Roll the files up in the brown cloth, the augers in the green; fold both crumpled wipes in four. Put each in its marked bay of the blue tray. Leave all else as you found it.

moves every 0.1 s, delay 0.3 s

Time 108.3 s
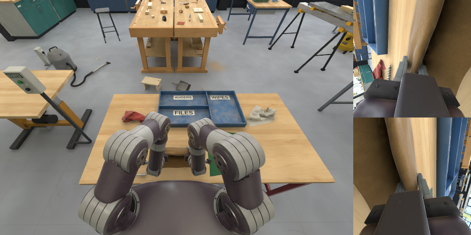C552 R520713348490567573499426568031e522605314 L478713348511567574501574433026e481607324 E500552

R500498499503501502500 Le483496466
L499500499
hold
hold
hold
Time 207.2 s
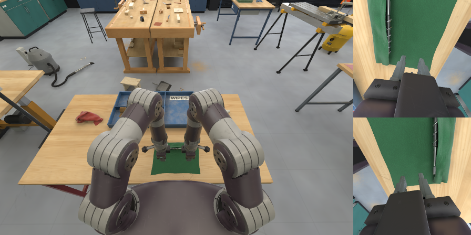C552 R518705333500600500501500600035e522579323 L479705334500600500500500400035e476579324 E500552

R499500508500500500479 L501500507500500500479
R498501516 L502501516
R498501521 L503502522
R498501524 L503502524
R498502526 L503502526
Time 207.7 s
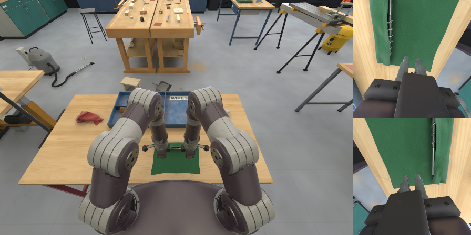C552 R518705334500600500501500600017e521579326 L479705335500600500500500400021e476579325 E500552

R498502531 L504503530
R498503532 L504503532
R498505526 L503506527
R499507519 L502509519
R500509513 L501510513
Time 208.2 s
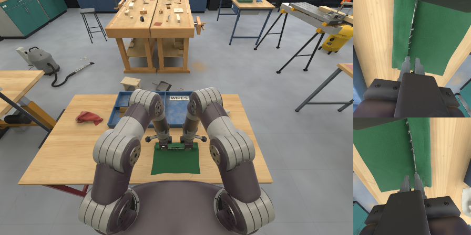C552 R517707348500600499501501600014e523583329 L481707349500600499500499400014e474584328 E500552

R500509509 L500510509
R500508504 L500508505
R500507501 L500507502
R500505500 L500506499
R500504499 L500505499
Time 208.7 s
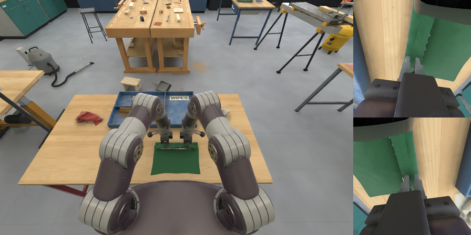C552 R517712359500600499501501600014e524590333 L481713360500600500500500400014e474591332 E500552

R500504499 L500504499
R500502499 L500502499
R500500499
L500500499
hold
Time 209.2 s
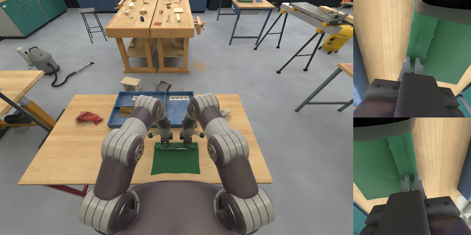C552 R517715359500600500501500600014e524593333 L481716361500600500500500400014e474595333 E500552

hold
R500500498 L500500498
R500500496 L500500496
R500500494 L500500494
R500500493 L500501493
R500501493 L500501493
R500501492 L500501492
